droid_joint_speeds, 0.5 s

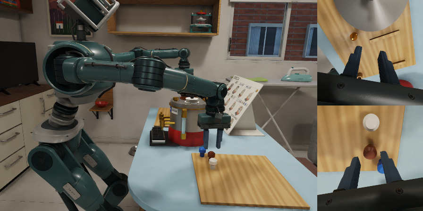R joints 92 34 -106 74 -84 76 -57, 557 -217 75, 0 0 -100, -99 -12 0, 38. L joints 99 57 -95 76 94 -94 -110, 522 401 191, 0 -1 -100, 78 -62 0, 31. Torso joints 336. Base. Camera 325 -1038 428, 3 97 -24, 100 -3 2

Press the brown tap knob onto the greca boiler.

[-0.09, -0.03, -0.02, -0.05, -0.04, -0.08, -0.01, 0.66, 0.00, 0.00, 0.00, -0.01, 0.00, 0.00, -0.01, 0.72, 0.000, 0.000, 0.000, 0.000]
